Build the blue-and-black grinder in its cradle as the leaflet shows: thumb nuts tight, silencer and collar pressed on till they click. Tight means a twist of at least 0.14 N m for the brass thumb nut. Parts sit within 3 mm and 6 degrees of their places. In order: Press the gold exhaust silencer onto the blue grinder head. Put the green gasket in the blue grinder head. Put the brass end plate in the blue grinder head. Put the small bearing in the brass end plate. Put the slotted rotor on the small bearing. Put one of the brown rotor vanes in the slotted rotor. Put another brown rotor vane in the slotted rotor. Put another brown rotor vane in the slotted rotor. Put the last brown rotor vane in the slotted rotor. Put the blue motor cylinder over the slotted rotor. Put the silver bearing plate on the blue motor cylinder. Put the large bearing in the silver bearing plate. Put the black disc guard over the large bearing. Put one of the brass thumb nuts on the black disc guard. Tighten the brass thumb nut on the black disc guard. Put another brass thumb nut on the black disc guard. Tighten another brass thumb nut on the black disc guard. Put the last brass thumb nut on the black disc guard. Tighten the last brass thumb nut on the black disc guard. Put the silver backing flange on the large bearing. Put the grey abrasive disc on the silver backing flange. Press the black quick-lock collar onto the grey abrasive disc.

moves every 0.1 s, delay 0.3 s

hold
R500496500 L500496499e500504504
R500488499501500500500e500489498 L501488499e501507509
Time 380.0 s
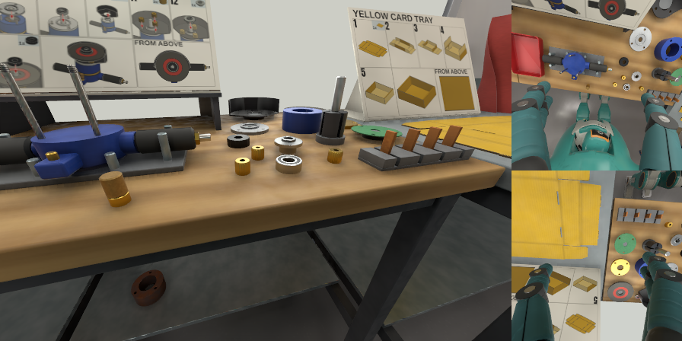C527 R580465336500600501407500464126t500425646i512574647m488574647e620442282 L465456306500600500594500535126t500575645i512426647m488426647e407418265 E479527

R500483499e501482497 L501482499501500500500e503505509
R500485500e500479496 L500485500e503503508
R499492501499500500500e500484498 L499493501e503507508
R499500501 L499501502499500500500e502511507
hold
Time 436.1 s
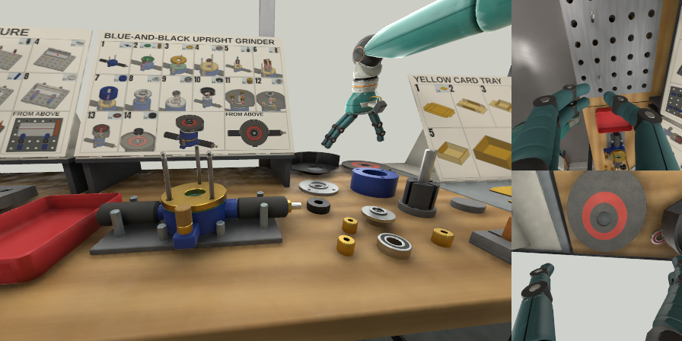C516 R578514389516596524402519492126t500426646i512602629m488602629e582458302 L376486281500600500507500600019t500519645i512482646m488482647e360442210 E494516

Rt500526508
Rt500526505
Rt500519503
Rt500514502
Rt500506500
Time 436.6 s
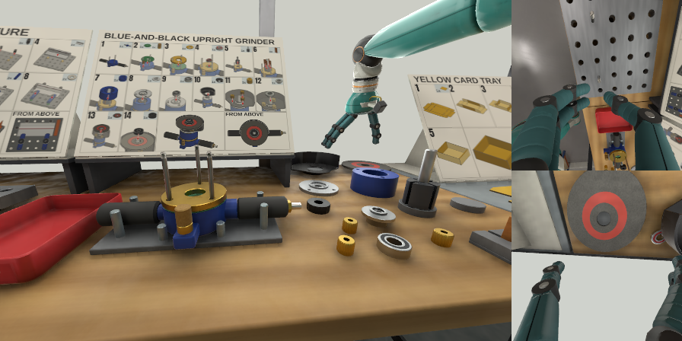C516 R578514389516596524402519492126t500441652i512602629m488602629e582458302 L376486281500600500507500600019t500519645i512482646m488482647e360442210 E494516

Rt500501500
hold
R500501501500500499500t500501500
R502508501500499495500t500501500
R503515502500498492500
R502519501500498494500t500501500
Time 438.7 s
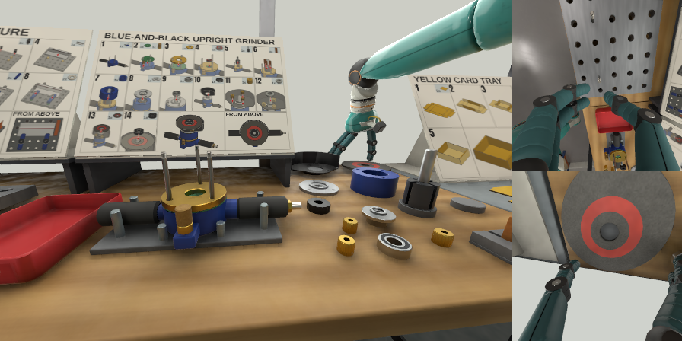C516 R581525388524594524404527490120t500465656i512602628m488602629e584462302 L376486281500600500507500600019t500519645i512482646m488482647e360442210 E494516

R504500492
R503500495
hold
hold
hold
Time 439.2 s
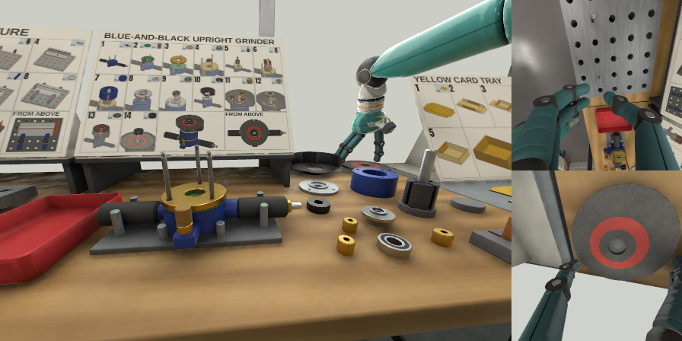C516 R584526384524594525404527490120t500465656i512602629m488602629e591461299 L376486281500600500507500600019t500519645i512482646m488482647e360442210 E494516

R498496503
R496494507
R493496511
R491499512
R490500511
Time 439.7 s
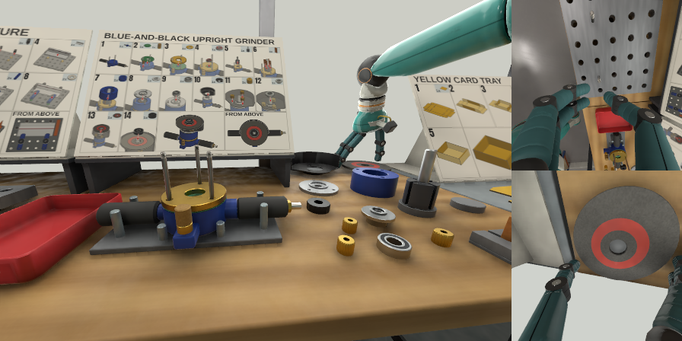C516 R584525384524594524404527490120t500465656i512602629m488602629e590461299 L376486281500600500507500600019t500519645i512482646m488482647e360442210 E494516

R491500508
R493501503
R496502499
R498504498
R499504499
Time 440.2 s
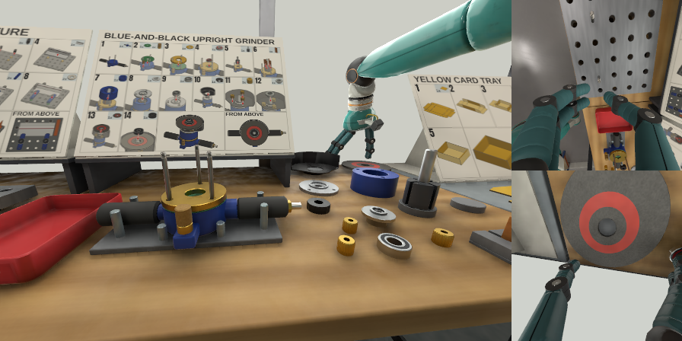C516 R579524389524594524404527490120t500465656i512602629m488602629e582463303 L376486281500600500507500600019t500519645i512482646m488482647e360442210 E494516

R500503500
hold
hold
hold
R501501501
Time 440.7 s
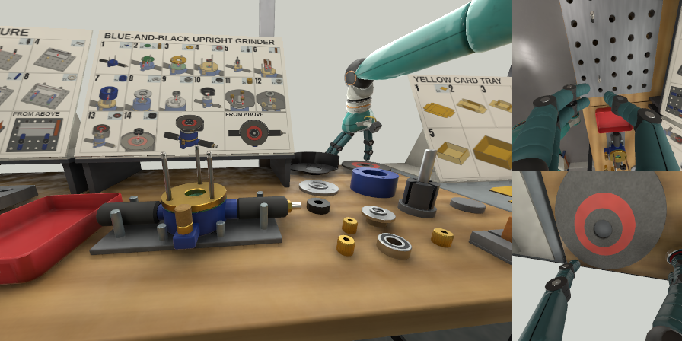C516 R578526389524594524404527490120t500465656i512602629m488602629e582463303 L376486281500600500507500600019t500519645i512482646m488482647e360442210 E494516

R501501502
R502501503
R502501503
R503501502
R503501502
R502501502500501499500
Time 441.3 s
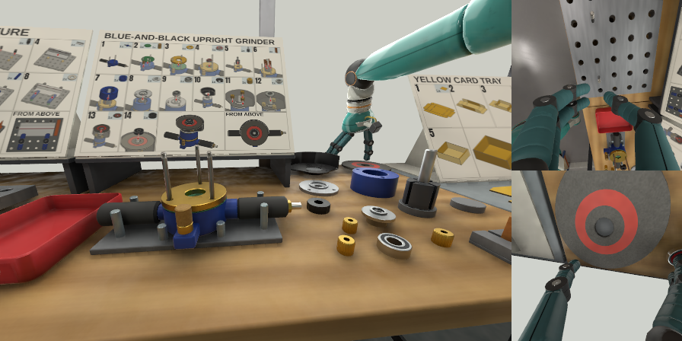C516 R579526390523594524404527490120t500465656i512602628m488602629e581464303 L376486281500600500507500600019t500519645i512482646m488482647e360442210 E494516

hold
hold
hold
R499501498
R499502496
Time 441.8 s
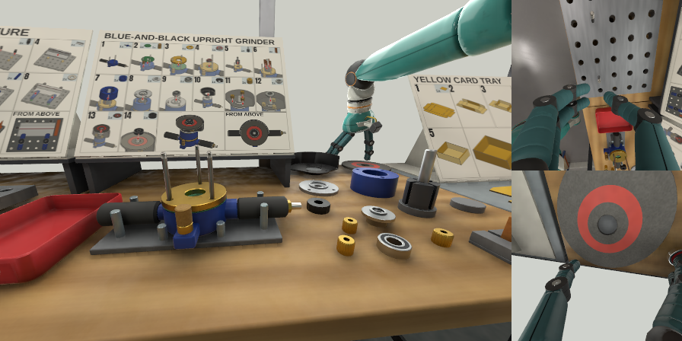C516 R580526390524594524404527490120t500465656i512603628m488602629e580464303 L376486281500600500507500600019t500519645i512482646m488482647e360442210 E494516

R502502495
R505502494
R507502494
R508501493
R507501492
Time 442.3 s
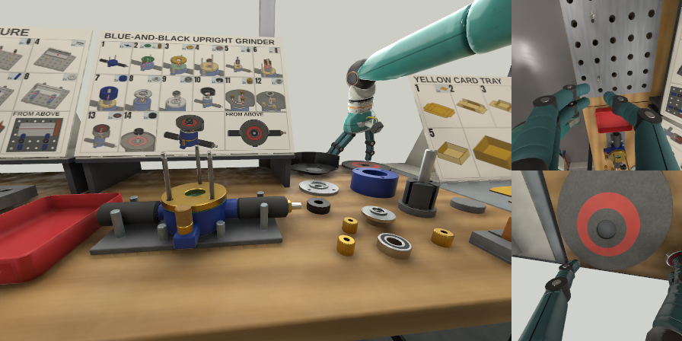C516 R580526389524594524404526491120t500465656i512603628m488602629e582463303 L376486281500600500507500600019t500519645i512482646m488482647e360442210 E494516

R507501491
R506501490
R505501489e512494495
R504501489e512493493
R503501488e512493493
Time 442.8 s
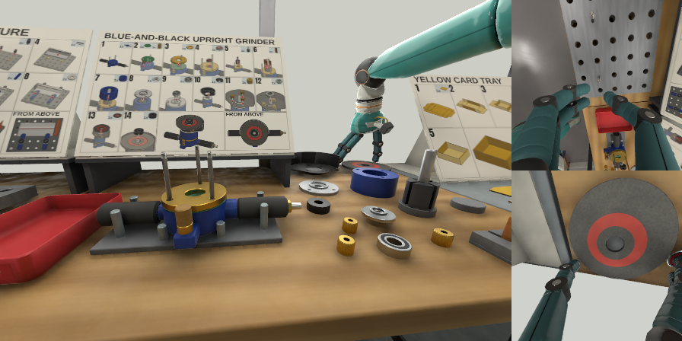C516 R583526384524594524404527491121t500465656i512603628m488602629e589462300 L376486281500600500507500600019t500519645i512482646m488482647e360442210 E494516

R503501488e512496493
R503501488e511497494
R502502488t500499500
R502502488t500496499
R503501488t500491499
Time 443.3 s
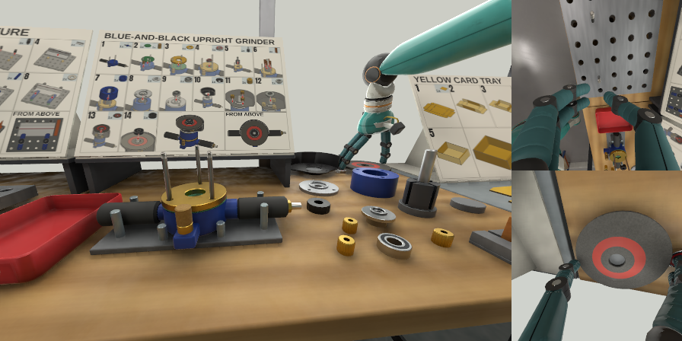C516 R585526378524594524404527491121t500465656i512603628m488602629e596459296 L376486281500600500507500600019t500519645i512482646m488482647e360442210 E494516

R503501488t500494499
R503501488t500503500
R504501488t500508500
R504501488t500509500
R505501489t500506500
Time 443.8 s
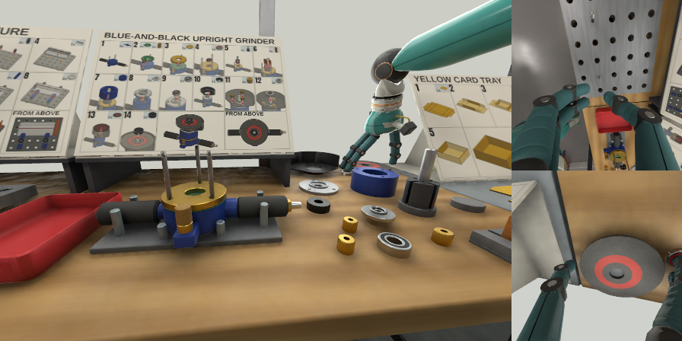C516 R586526372524594524404527491126t500458655i512603628m488602629e602457292 L376486281500600500507500600019t500519645i512482646m488482647e360442210 E494516

R505501489t500504500
R505501490t500503500
R502501493
hold
R500501500t500501500
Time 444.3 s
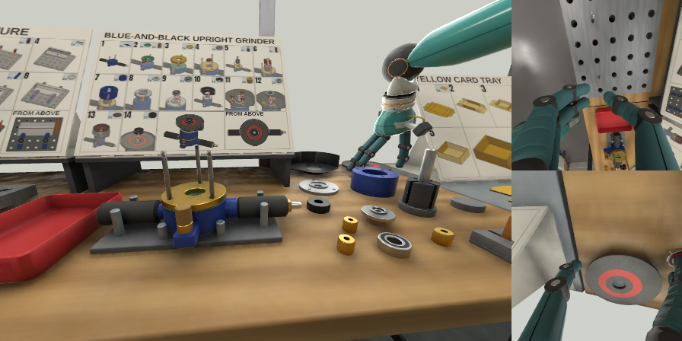C516 R588526366524594524404527491117t500468655i512603628m488602629e607456287 L376486281500600500507500600019t500519645i512482646m488482647e360442210 E494516

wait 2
R500493501t500501500
R500483501
R497472501499500500500
R492469498497501502500
R480477496494503506500e491489506
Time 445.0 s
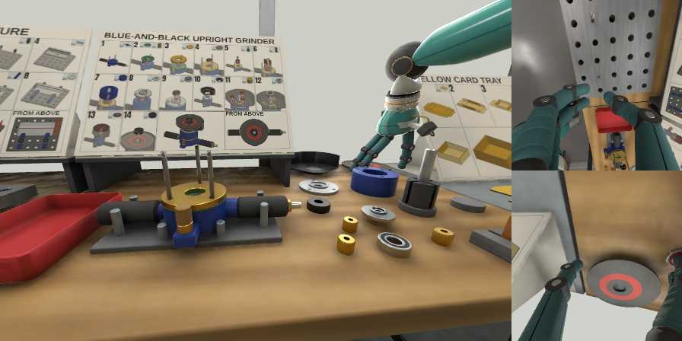C516 R588525364524594524404527490115t500470655i512602628m488602629e608455286 L376486281500600500507500600019t500519645i512482646m488482647e360442210 E494516

R468488493491505509500
R462496491490507511500
R462500491490507511500
R466501492491506510500
R472501493492504509500
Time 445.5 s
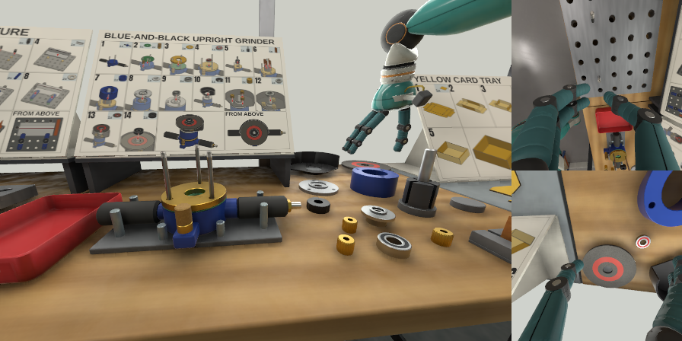C516 R580513363517597515402518493114t500471655i512602629m488602629e604450288 L376486281500600500507500600019t500519645i512482646m488482647e360442210 E494516

R485501496495502506500
R495500499
hold
hold
Rt500498500i500499501m500499501
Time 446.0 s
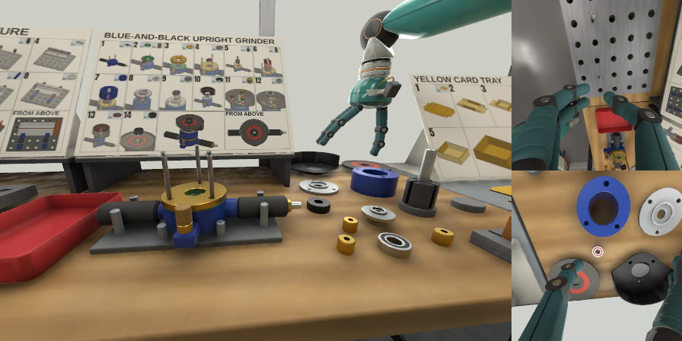C516 R563513359500600500400500500114t500471655i512602629m488602629e598453293 L376486281500600500507500600019t500519645i512482646m488482647e360442210 E494516

Rt500486499i500492506m500492506
Rt500470496i500482513m500482513
Rt500462493i500476516m500475516
Rt500466491i500478513m500478513
hold
Ri500493503
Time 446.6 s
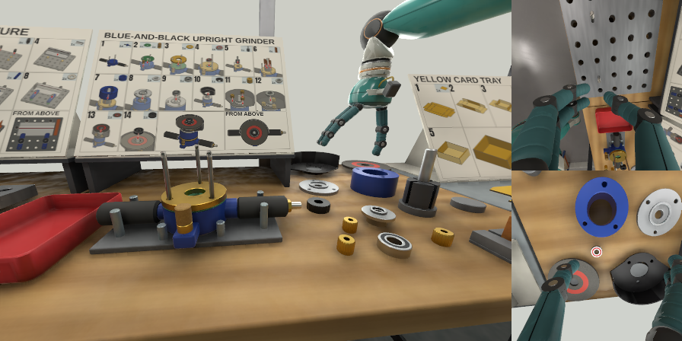C516 R563513359500600500400500500120t500459654i512596634m488596634e598453293 L376486281500600500507500600019t500519645i512482646m488482647e360442210 E494516

hold
hold
Rt500498498i500497500m500497500
Rt500507502i500484504m500484504
Rt500526508i500480506m500480506
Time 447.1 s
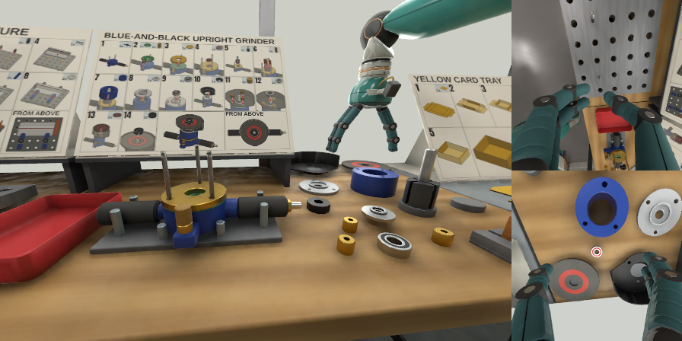C516 R563513359500600500400500500126t500425645i512574646m488574646e598453293 L376486281500600500507500600019t500519645i512482646m488482647e360442210 E494516

Rt500526507i500480504m500480504
Rt500524505i500479503m500479503
Ri500479502m500479502
Rt500510500i500481500m500481500
Rt500509499i500485499m500486499
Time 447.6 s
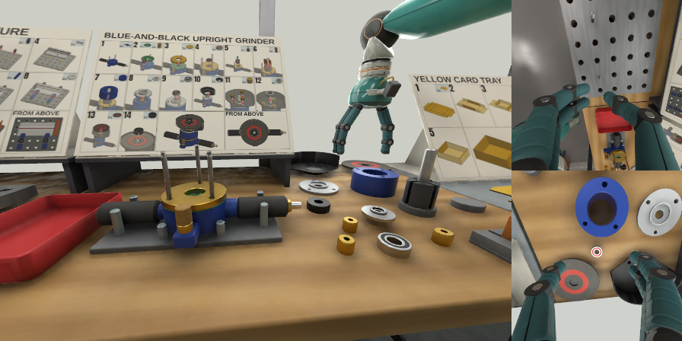C516 R563513359500600500400500500090t500447652i512554651m488554651e598453293 L376486281500600500507500600019t500519645i512482646m488482647e360442210 E494516

Rt500509498m500491498
Rt500510498i500492498m500492498
Rt500511497i500494498m500493498
Rt500511496i500494497m500493497
R500501500t500513495i500491496m500490496
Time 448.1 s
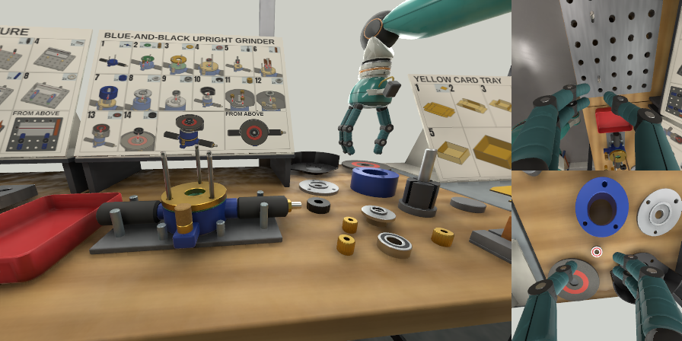C516 R563513359500600500400500500052t500463651i512531651m488531651e598453293 L376486281500600500507500600019t500519645i512482646m488482647e360442210 E494516

R500508500
R500515500t500506498
R500517500
R500514500
R500509500i500499500
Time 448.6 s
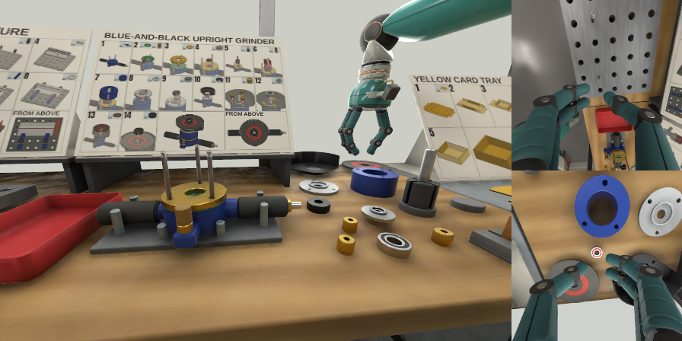C516 R563515359500600500400500500024t500479646i512520647m488519647e598453293 L376486281500600500507500600019t500519645i512482646m488482647e360442210 E494516

R500504500
hold
hold
hold
R500510500e499501501
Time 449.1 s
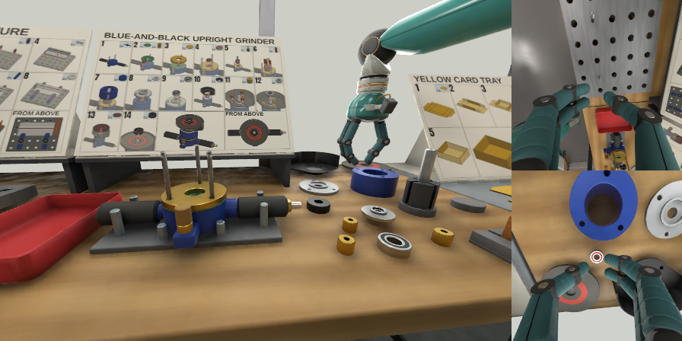C516 R563521359500600500400500500021t500480645i512519646m488518646e599456294 L376486281500600500507500600019t500519645i512482646m488482647e360442210 E494516

R500520499e499503501
R500520500e500506500
R500514500
R500509499
hold
hold
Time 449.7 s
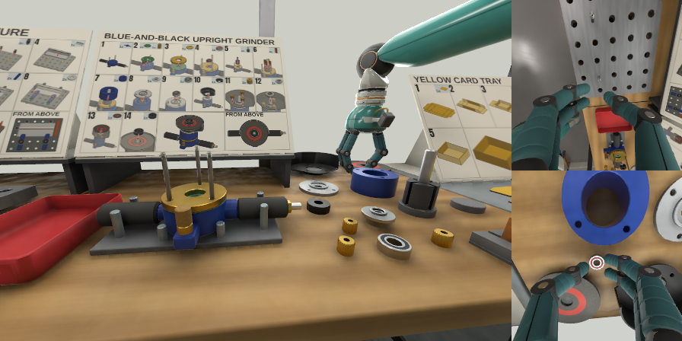C516 R563528359500600500400500500021t500480645i512519646m488518646e598458294 L376486281500600500507500600019t500519645i512482646m488482647e360442210 E494516

hold
Rt500504500i500495500m500495500
hold
Rt500504500i500495500
Ri500495500m500495500
Rt500499500i500495500m500501500
Ri500495500m500501500
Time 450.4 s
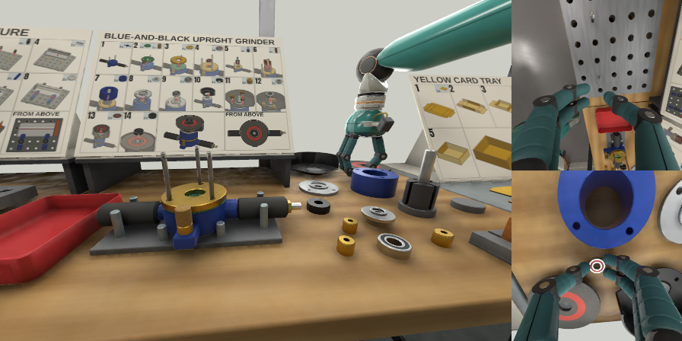C516 R563529358500600500400500500018t500482645i512517647m488517646e598459294 L376486281500600500507500600019t500519645i512482646m488482647e360442210 E494516

Ri500495500
R500500501t500503499i500498499m500497499
Rt500507498i500497498m500494498
R500499500
hold
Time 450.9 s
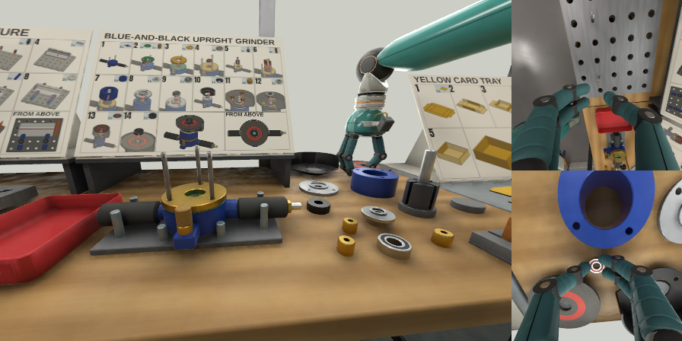C516 R563529358500600500400500500013t500483645i512510647m488515647e598459294 L376486281500600500507500600019t500519645i512482646m488482647e360442210 E494516

R500499500i500498499
Rt500504499m500496499
Rt500505498i500497499m500495499
R500499500t500506497i500496498m500494498
Rt500507497
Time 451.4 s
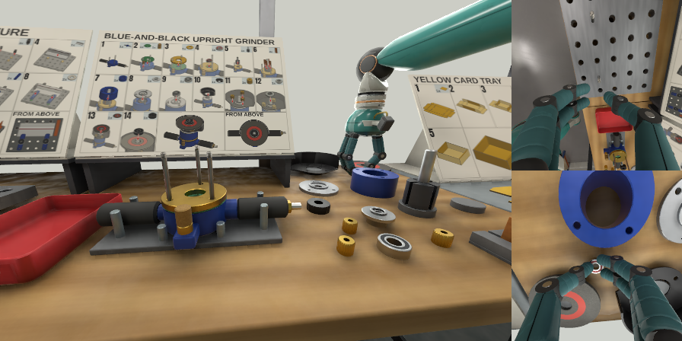C516 R563529358500600500400500500007t500487644i512508646m488512646e598459294 L376486281500600500507500600019t500519645i512482646m488482647e360442210 E494516

Ri500495498m500493497
Rt500508497i500494498m500492497
Rt500509497
R500497500t500510496i500494497
R500491500i500494497m500492497
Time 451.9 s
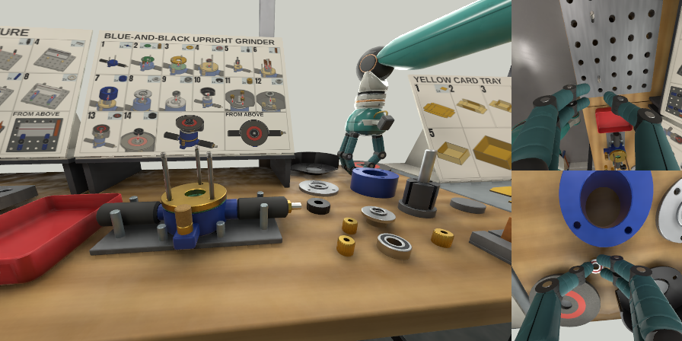C516 R563528359500600500400500500006t500487644i512508645m488512646e598459294 L376486281500600500507500600019t500519645i512482646m488482647e360442210 E494516

R500485500
R500482500i500493497m500491496
R500485500t500511495
hold
hold
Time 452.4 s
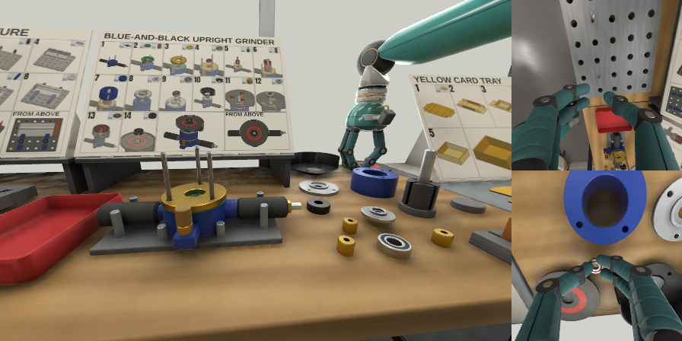C516 R563525359500600500400500500006t500487645i512507645m488512646e599457294 L376486281500600500507500600019t500519645i512482646m488482647e360442210 E494516

Rm500490496
Rt500512495i500492497
Rt500512494
hold
R498491499
R496477497
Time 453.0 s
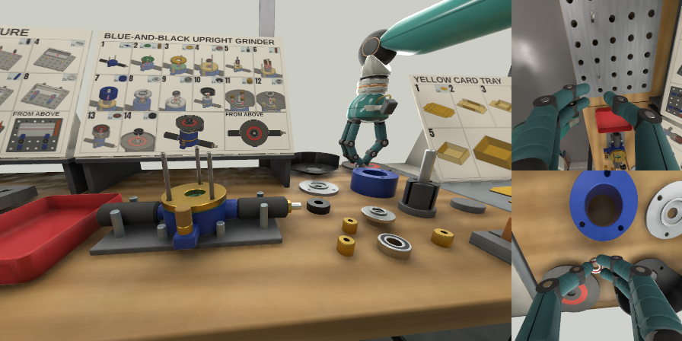C516 R563521358500600500400500500006t500487645i512507645m488512646e599456293 L376486281500600500507500600019t500519645i512482646m488482647e360442210 E494516

R487469488500501500500
R474472477
R465480469500501500500e501485497
R461488465e498488498
R460492463499501500500e495492501
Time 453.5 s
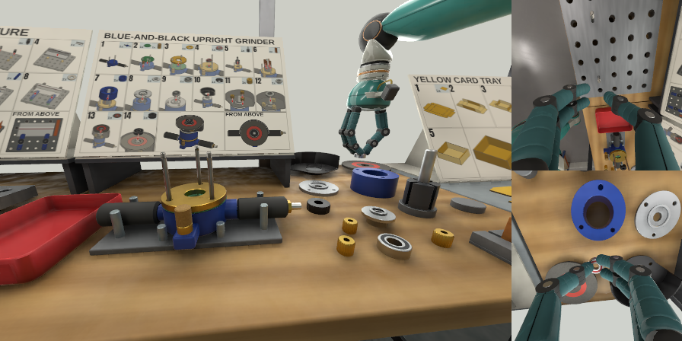C516 R562514357500600500400500501006t500487645i512507646m488512646e599452292 L376486281500600500507500600019t500519645i512482646m488482647e360442210 E494516

R459493464499501500500e492493503
R459493465e488494506
R458493466500501500500e484494508
R456492468e477491510
R454492470499501500500
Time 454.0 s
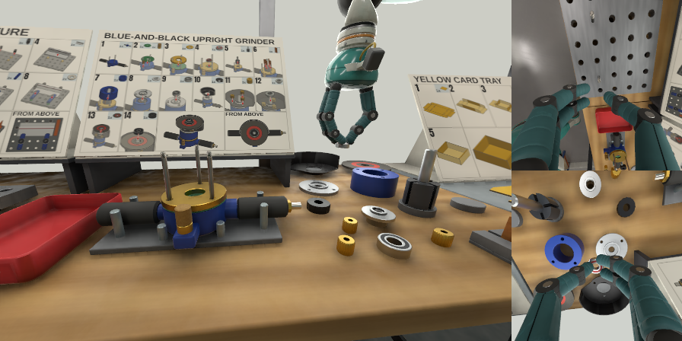C516 R539505338500600500400500503006t500487644i512508646m488512646e597446292 L376486281500600500507500600019t500519645i512482646m488482647e360442210 E494516

R454493471499501500500
R453492474500501501500
R452492476500501501500e461493511
R451493478499502500500e456491509
R449492480e453492507
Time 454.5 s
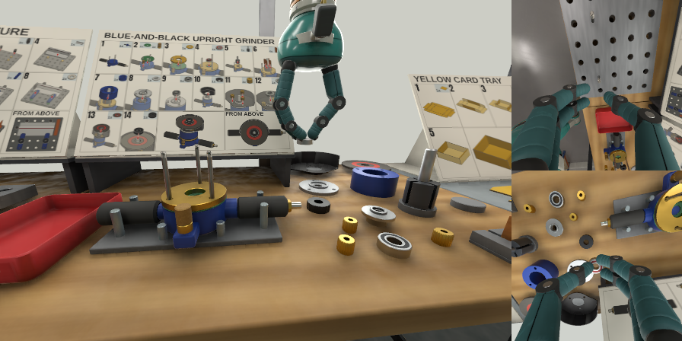C516 R514501321501600500400501504006t500487644i512508646m488512646e585442298 L376486281500600500507500600019t500519645i512482646m488482647e360442210 E494516

R449493480500501500500e452493504
R455496483
R466507486500501501500
R480518492
R492527497
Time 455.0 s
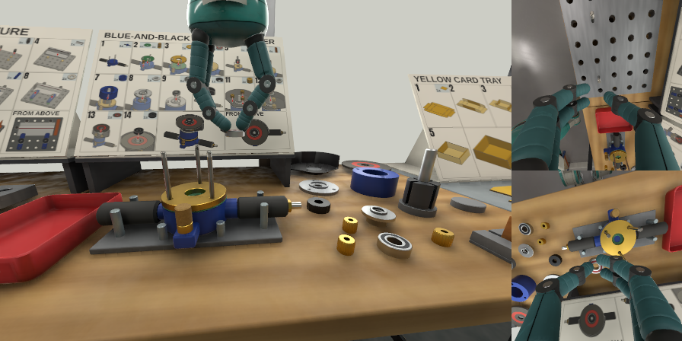C516 R489497310501600500400501507006t500487644i512508646m488512646e560438303 L376486281500600500507500600019t500519645i512482646m488482647e360442210 E494516

R499530499
R500528500
R500521500e499508502
R500511499
R500504500
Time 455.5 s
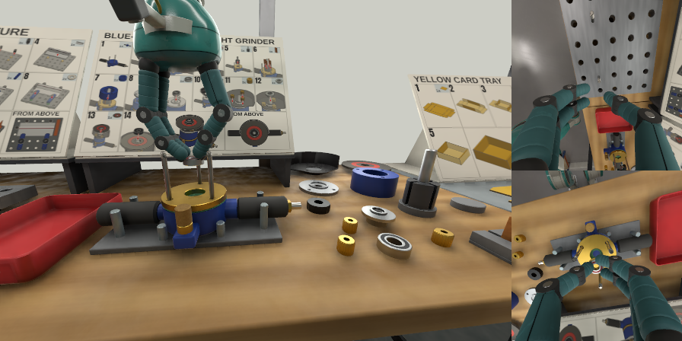C516 R476507306500600500400500508005t500487644i512506645m488513646e550443304 L376486281500600500507500600019t500519645i512482646m488482647e360442210 E494516

hold
hold
hold
R500504499
R500507498
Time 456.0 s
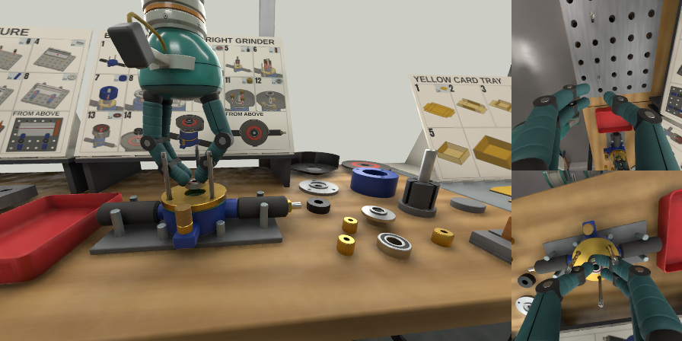C516 R476513306500600500400500508005t500487644i512506645m488513646e550446305 L376486281500600500507500600019t500519645i512482646m488482647e360442210 E494516

R500507498
R500505499
R501504499
hold
R500501499
hold
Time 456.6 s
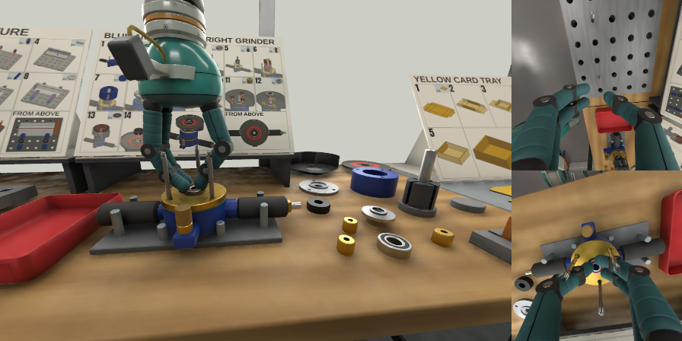C516 R476516305500600500400500508004t500487644i512504644m488513647e550447305 L376486281500600500507500600019t500519645i512482646m488482647e360442210 E494516

hold
R500502499
R500503499
hold
hold
R500502499t500509496i500501500m500490496
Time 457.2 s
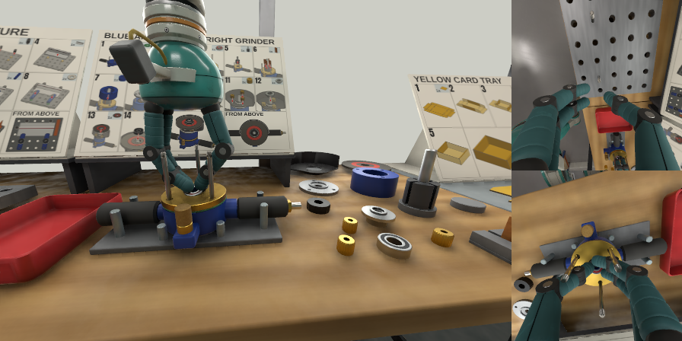C516 R476516305500600500400500508002t500488644i512501643m488513647e550447305 L376486281500600500507500600019t500519645i512482646m488482647e360442210 E494516

R500501499t500503499i500507502m500496498
Rt500496501i500514503m500502500
Rt500493501i500516503m500505500
Rt500492502i500515503
Rt500493502i500512502m500506501
Ri500509501m500502500
Rt500499500
Rt500495500i500508500m500504500
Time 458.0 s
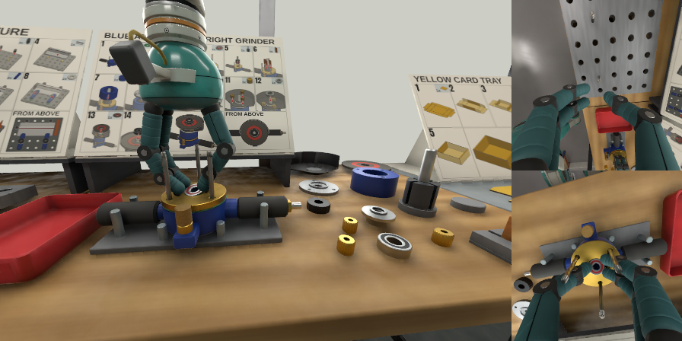C516 R476516305500600500400500508013t500484644i512513646m488515646e550448305 L376486281500600500507500600019t500519645i512482646m488482647e360442210 E494516

Rt500495500
Rt500495500m500503500
Rt500497500
R500500500501500500500t500500499i500502500
R500498500t500505498i500497499m500497499
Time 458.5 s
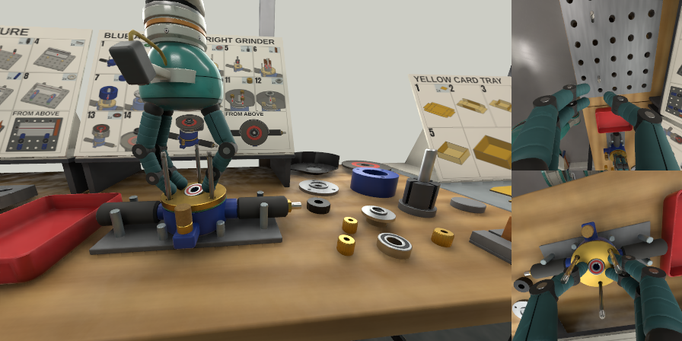C516 R476516305500600500400500508029t500477646i512525647m488521646e550448305 L376486281500600500507500600019t500519645i512482646m488482647e360442210 E494516

R500497501t500508498i500495499m500496499
R500495501t500509498i500492498m500494498
R500494500t500505499i500495499m500497499
R500495500i500497500m500499500
R500497500t500498501m500502501
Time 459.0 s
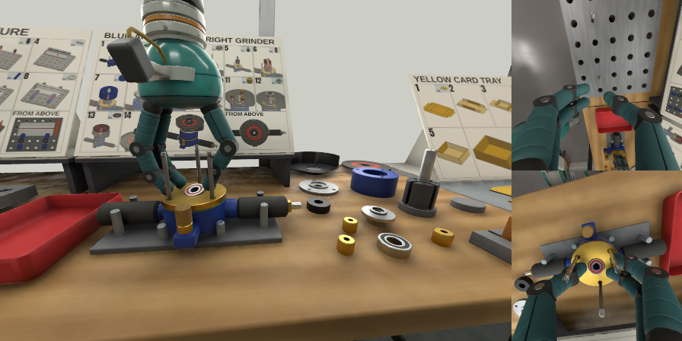C516 R476516305500600501400500508027t500478644i512526646m488520646e550447305 L376486281500600500507500600019t500519645i512482646m488482647e360442210 E494516

Rt500497501i500500501
Rt500494502m500504501
Ri500501501m500504501
hold
hold
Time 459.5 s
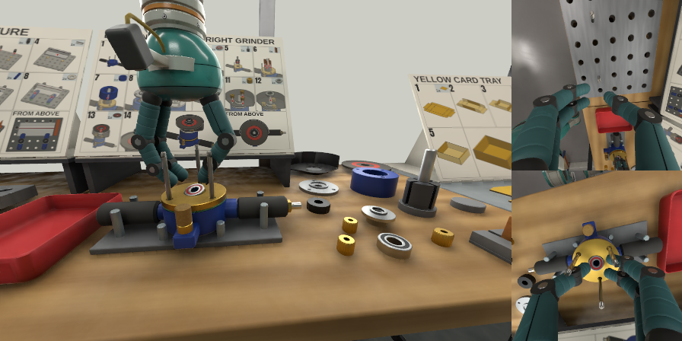C516 R476514305500600501400500508021t500482644i512522646m488518646e550446305 L376486281500600500507500600019t500519645i512482646m488482647e360442210 E494516

R502499500t500504500i500496500m500496500
R504497501i500495500m500495500
R505497502499500500500t500505500i500494500m500495500
R505497502t500504500i500494500m500495500
Rt500504500i500494500m500495500
